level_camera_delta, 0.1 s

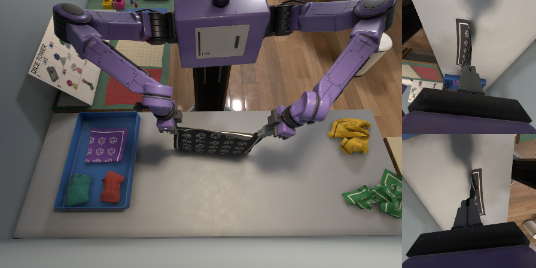R -107 689 336, 8 100 0, 4 0 100, 6. L 211 691 319, -44 90 3, -5 0 -100, 2. Base. Camera 1757, -1 91 42, 100 1 0

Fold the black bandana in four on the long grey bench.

R498519465499500500496 L497519465500499498498 B500500500
